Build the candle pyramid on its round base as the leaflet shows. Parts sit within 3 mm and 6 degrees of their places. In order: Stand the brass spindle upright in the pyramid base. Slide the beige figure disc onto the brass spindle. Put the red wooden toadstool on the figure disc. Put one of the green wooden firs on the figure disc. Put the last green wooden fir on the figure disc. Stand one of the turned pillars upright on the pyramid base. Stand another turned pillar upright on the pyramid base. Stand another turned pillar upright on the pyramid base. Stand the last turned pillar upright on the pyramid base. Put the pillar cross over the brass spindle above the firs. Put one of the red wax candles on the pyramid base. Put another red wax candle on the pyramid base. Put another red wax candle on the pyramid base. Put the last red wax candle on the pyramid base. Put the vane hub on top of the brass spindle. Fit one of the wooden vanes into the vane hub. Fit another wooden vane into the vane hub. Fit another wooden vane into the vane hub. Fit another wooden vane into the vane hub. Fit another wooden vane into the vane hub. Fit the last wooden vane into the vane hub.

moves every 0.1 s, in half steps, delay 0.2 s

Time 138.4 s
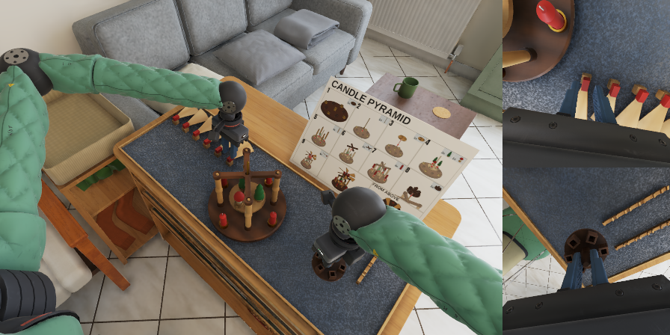C552 R544666319501600500588500547014e606580217 L486689411495600494428500569024e364616412

R434432573502512499500e456456592
R433432575501512502500e452460591
R431432576501512502500e449462590
R433438575502512499500e446466589
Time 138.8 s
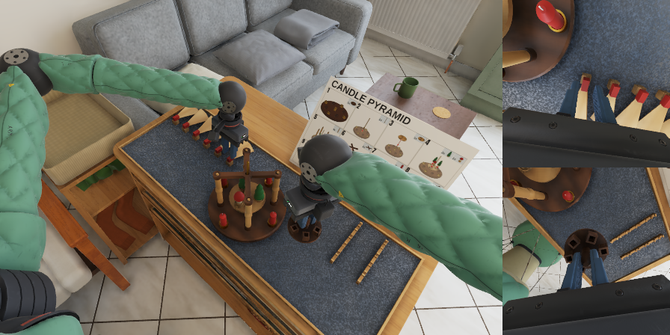C552 R529651336500600500592500539014e596569236 L486689411495600494428500569024e364615412

R437444571502510499500e446472583
R442452565500508500500e448480578
R452466553501506502500e459490565
R465484537
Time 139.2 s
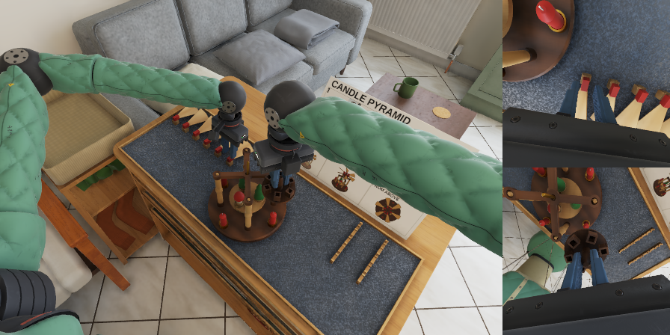C552 R514639353501600500595500531014e583561252 L486689411495600494428500569024e364615412

R480500521
R492510507502500499500
R499512498
R500506496
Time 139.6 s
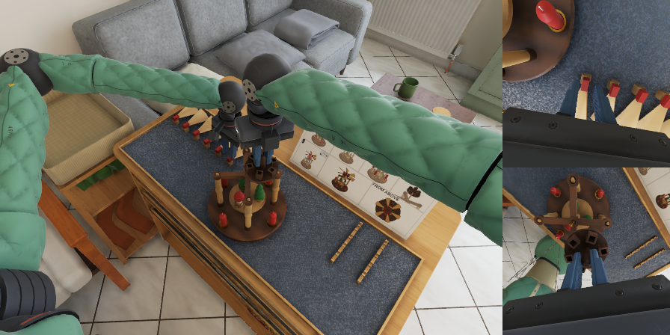C552 R508637360500600500596500529014e579560258 L486689411495600494428500569024e364615412

hold
hold
hold
hold
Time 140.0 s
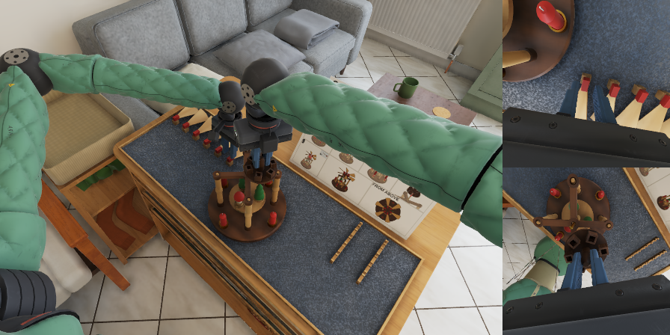C552 R508638360500600500596500529014e580560258 L486689411495600494428501569024e364615412

hold
L501496497
R500496496
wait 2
R490494508
R479490523
R469492536
R466496539500502500500
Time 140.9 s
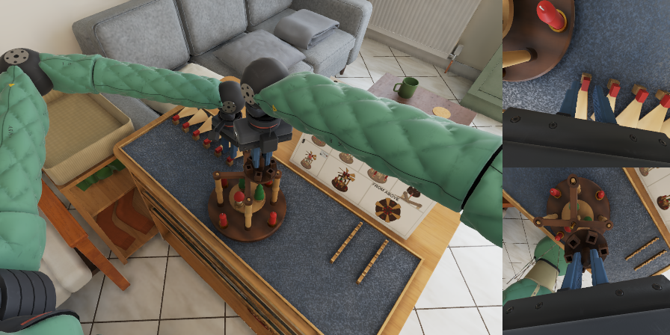C552 R506638362500600500596500529014e578560261 L486689411495600494428500569024e364615412

R476504526
R488510509 L500496496
R499506498500500500500
hold
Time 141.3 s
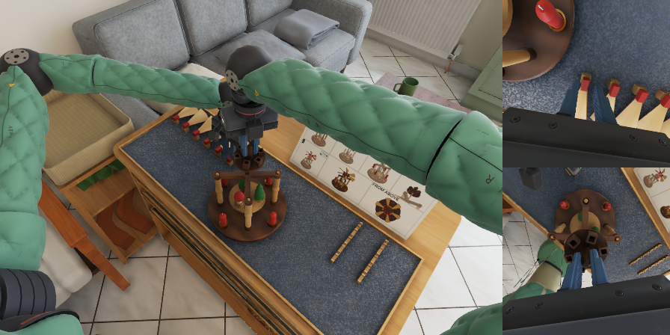C552 R500638369500600500596500528014e574561268 L486689411495600494428501569024e364615412

hold
R499498498
R499498498
hold
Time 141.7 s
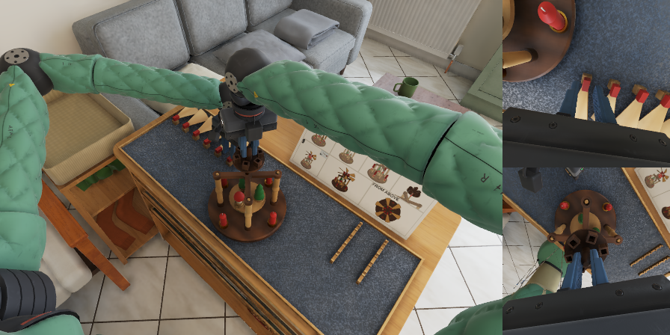C552 R501639369500600499596500528014e574561268 L486689410495600494428500569024e364615412

hold
R500500496
R499504496
R499506498e499508513
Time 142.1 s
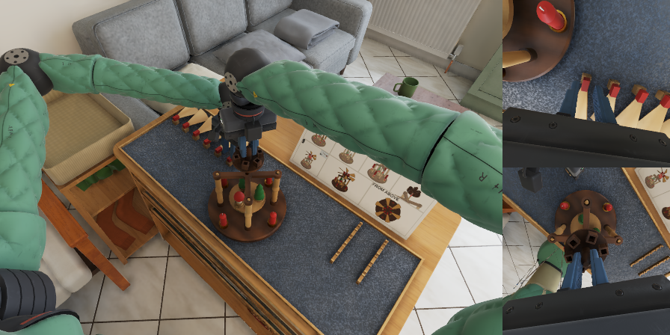C552 R500639369501600499596500528014e574561269 L486689411495600494428500569024e364615412

R501508497e499508513
R501508497
R501508497
R499508496
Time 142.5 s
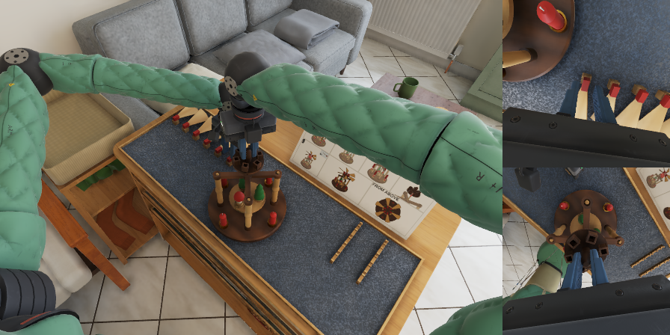C552 R500642369501600499596500528014e573561269 L486689411495600494428501569024e364615412

R499508496
R499508498
R501510497
R500510496
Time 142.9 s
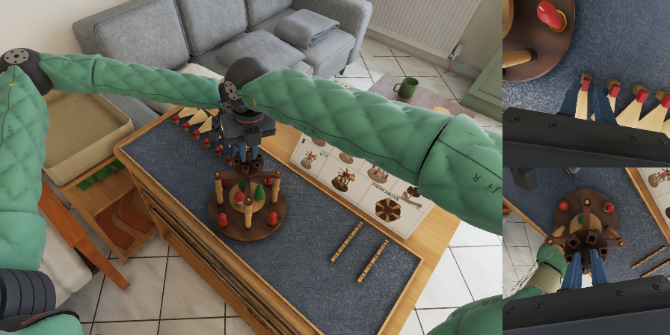C552 R500644369501600499596500528014e574562270 L486689411495600494428500569024e364615412

R500508496
R499506496
hold
hold
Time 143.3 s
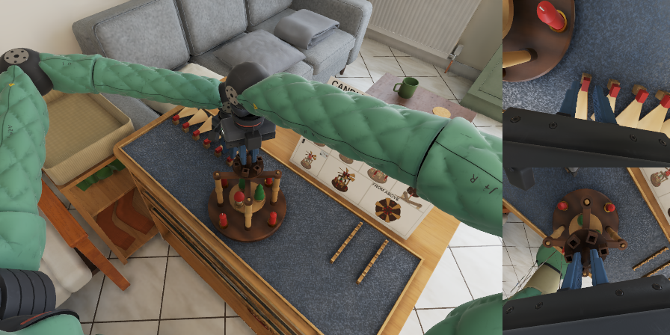C552 R500646369500600499596500528014e574563270 L486689411495600494428500569024e364615412

R501498497
hold
R501498497500500500514
hold
hold
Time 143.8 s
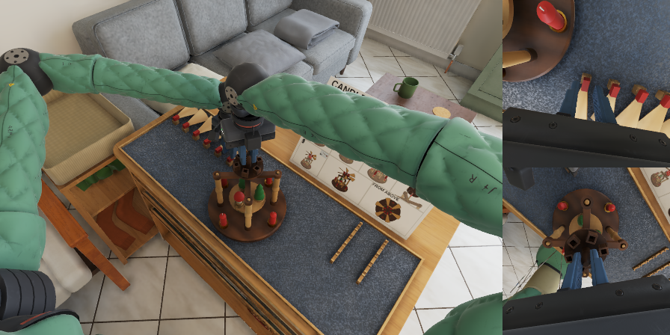C552 R500647369501600499596500528014e574563270 L486689411495600494428501569024e364615412

hold
R499490496 L501502497
R499476496 L501516497
R501464497 L501526497
R507460495 L501526497
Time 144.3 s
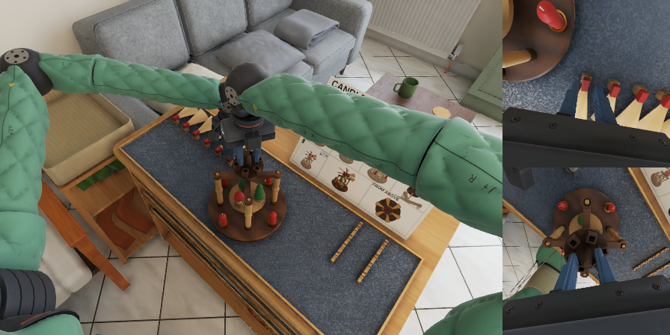C552 R500646369501600499596500528028e574562270 L486690411495600494428500569024e364616412

R524464489500500500540e508498486 L501518497
R552474480500500500540e525504471 L501510497
R580486469502500499540e545516455 L501504497503500501476
R603500460503500501539e558528444 L501498497
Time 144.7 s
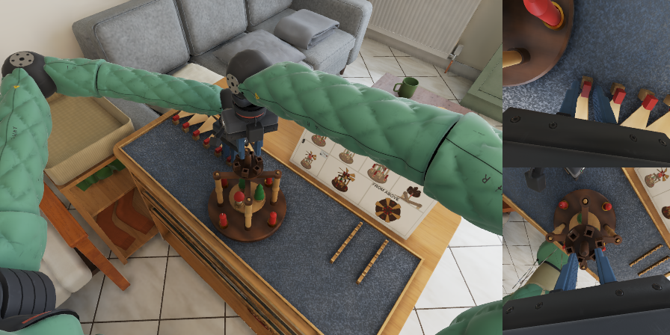C552 R502639368501600499596500528028e574560267 L487695411495600494428501569024e365618413

R614510456e560534438 L500496496500500500500
R618514455e559538437 L499496498
R616516455e552540441
R616518455e550542440
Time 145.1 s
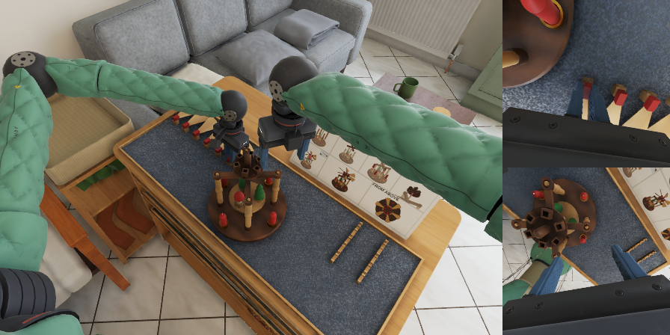C552 R523639361500600500596500529080e586564252 L487696411495600495427500569011e365618413

R615520458e546542442 L499490498
R613522459e543544445 L499478496
R605520460e537542451 L499458496
R589518464e529536459 L499438496
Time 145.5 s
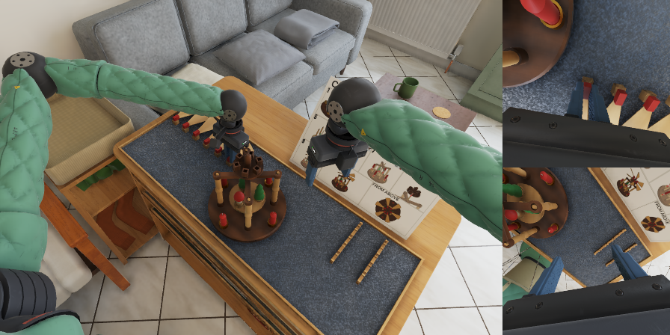C552 R551644351500600500596500529080e600573232 L487695411495600495427500569011e364618413

R566512472 L503416490
R542506482 L507398480e515460494
R524502489 L516388468500492500500e523450493
R510500494 L523386453502480499500e529448493
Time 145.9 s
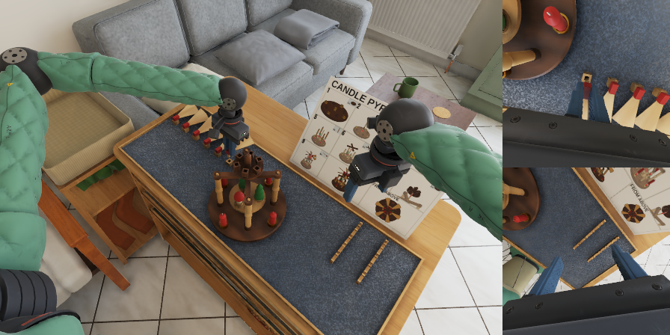C552 R568648345500600500596500529080e604578224 L487684410495600495427500569011e363614412

L526396441504470500500e536450493
L530400433506464500500e539446491
L532404428504462499500e543446490
L533408425503462497500e544444487
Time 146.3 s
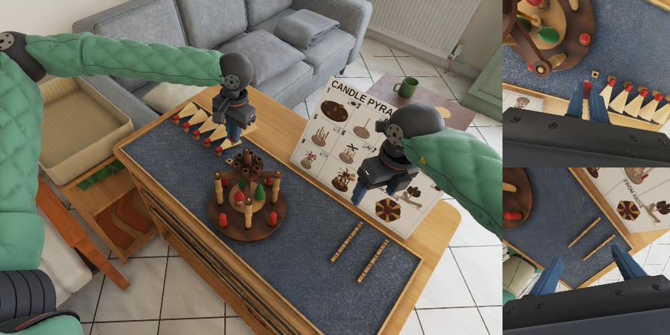C552 R571649344500600500596500528080e605579222 L492658399496600497417499556011e368599409

R501498497 L532420428503464497500e546444485
L529438435504472499500
L522460446502480499500
L516484459499488498500
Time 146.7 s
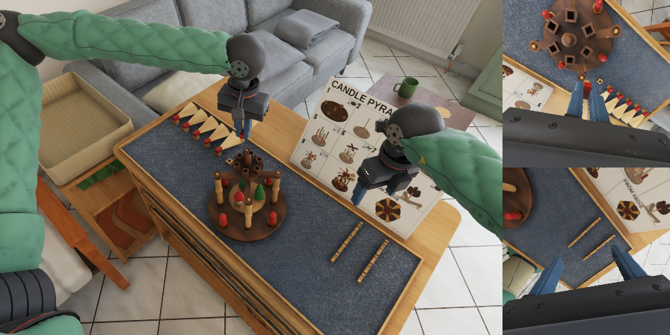C552 R571648344500600500596500529080e605579222 L499640384499600499405499531011e376586405

L510504475499496498500
L504516488
L500516496
hold
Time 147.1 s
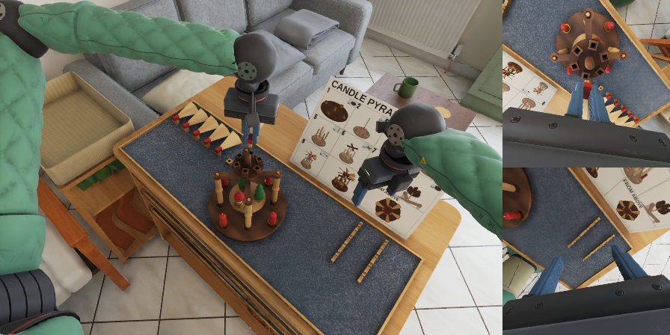C552 R571649344500600500596500529080e605579222 L502638377499600500403500524011e379585405

L497500499
hold
L499498498
hold
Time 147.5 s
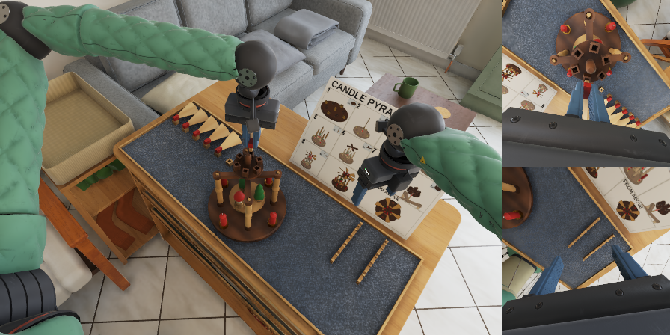C552 R571648344500600500596500529080e605579222 L502640377500600500403500524011e379585405

hold
R497498499
hold
R497496499
hold
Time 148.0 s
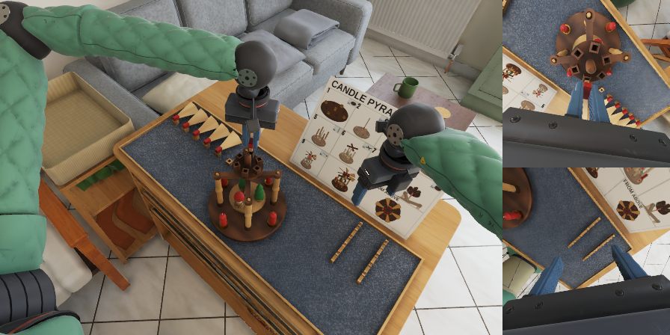C552 R571649344500600500596500529080e605579222 L502640377499600500403500524011e379585405

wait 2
L499502498502498499500
L499506498
L499508498
L499508498
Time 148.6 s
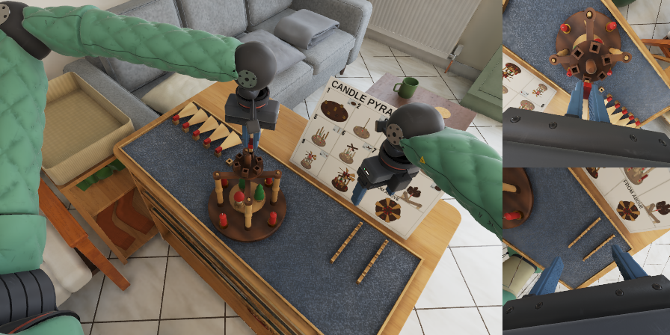C552 R571648344500600500596500529080e605579222 L502641377500600500403500523011e379585405

L499508498
L499508498502500499500
L499508496
L499508496e509500501
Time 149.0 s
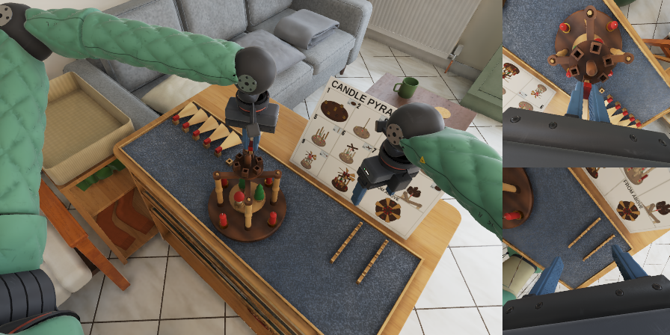C552 R571648344500600500596500529080e605579222 L502643377500600501403500523011e380586406

L497510497e509502501
L497508497
L497508499
L499504498
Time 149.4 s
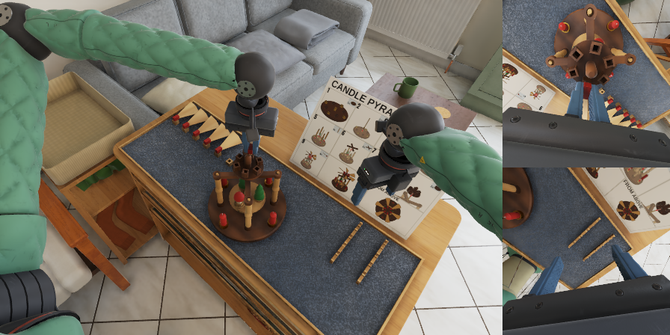C552 R571648344500600500596500529080e605579222 L502646376500600501403500523011e379586405

hold
hold
L499496498502500499513
hold
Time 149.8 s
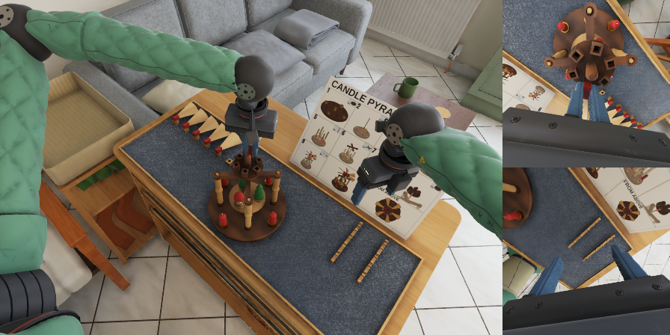C552 R571648344500600500596500529080e605579222 L502647376500600501403500523011e379587406

L499496498500500500500
hold
hold
L499490496
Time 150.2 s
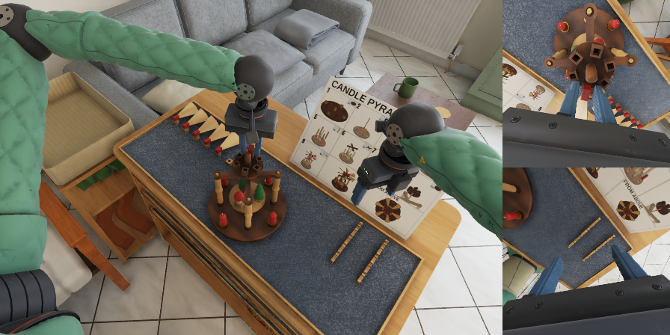C552 R571648344500600500596500529080e605579222 L502647377500600501403500523024e379587406

L499476496
L497460499
L495450504500502500500
L489460517500504500500
